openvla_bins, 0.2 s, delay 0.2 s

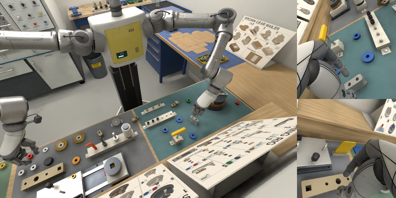R -496 246 575, 7 66 75, -28 73 -62, 10, tips 16 33 135, 17 71 136, 7 47 81, -11 43 71. L 285 74 785, 7 65 76, 74 -54 40, 18, tips 15 -27 134, 16 -74 135, 7 -47 80, -11 -43 71. Camera 732, -6 -66 -75

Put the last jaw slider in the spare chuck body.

128 128 128 128 128 128 26 128 128 128 128 128 128 128 128 128 128 128 128 127 131 129 128 127 127 43 128 128 128 128 128 128 128 128 128 128 128 128
